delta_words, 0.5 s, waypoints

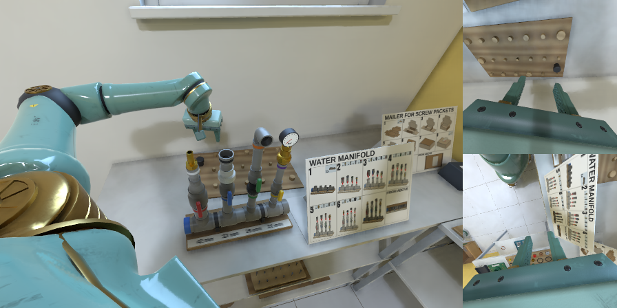R 454 188 252, 0 100 -1, -21 1 98, 32. L -80 367 529, 7 93 36, -99 1 17, 56. Base. Head 41 40. Camera 641, 0 64 77, 100 0 0

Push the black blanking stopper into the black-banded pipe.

R right 0 L left 57 down 158 away 112 tipnear 2 ccw 8 B500500500 E499500
